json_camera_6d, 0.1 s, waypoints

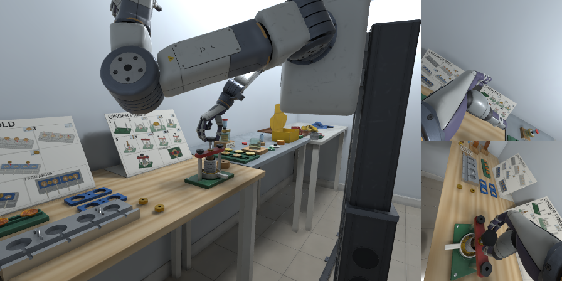R 1 -12 1027, -1 98 19, -94 6 -34, 40, tips 15 20 125, 24 74 125, 6 76 125, -10 40 66, -21 39 60. L -215 -393 754, 17 16 97, 99 -5 -16, 96, tips 15 12 123, 21 -106 124, 4 -106 125, -13 -107 122, -28 -104 102. Base. Camera 368, 1 -98 -19
{"right": {"position": [0.001, -0.012, 1.027], "rotation": [0.344, 0.183, -0.921, -0.939, 0.058, -0.340], "gripper": 0.040, "thumb": [0.015, 0.020, 0.125], "index": [0.024, 0.074, 0.125], "middle": [0.006, 0.076, 0.125], "ring": [-0.010, 0.040, 0.066], "little": [-0.021, 0.039, 0.060]}, "left": {"position": [-0.215, -0.393, 0.754], "rotation": [-0.022, -0.987, 0.162, 0.985, -0.049, -0.163], "gripper": 0.096, "thumb": [0.015, 0.012, 0.123], "index": [0.021, -0.106, 0.124], "middle": [0.004, -0.106, 0.125], "ring": [-0.013, -0.107, 0.122], "little": [-0.028, -0.104, 0.102]}, "base": [0.000, 0.000, 0.000]}

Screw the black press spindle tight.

{"right": {"position": [0.000, -0.011, 1.028], "rotation": [0.339, 0.181, -0.923, -0.941, 0.056, -0.334], "gripper": 0.023, "thumb": [0.016, 0.033, 0.122], "index": [0.023, 0.067, 0.125], "middle": [0.006, 0.068, 0.124], "ring": [-0.010, 0.040, 0.064], "little": [-0.021, 0.039, 0.058]}, "left": {"position": [-0.215, -0.392, 0.755], "rotation": [-0.023, -0.986, 0.163, 0.985, -0.050, -0.163], "gripper": 0.096, "thumb": [0.015, 0.012, 0.123], "index": [0.021, -0.106, 0.124], "middle": [0.004, -0.106, 0.125], "ring": [-0.013, -0.107, 0.122], "little": [-0.028, -0.104, 0.102]}, "base": [0.000, 0.000, 0.000]}
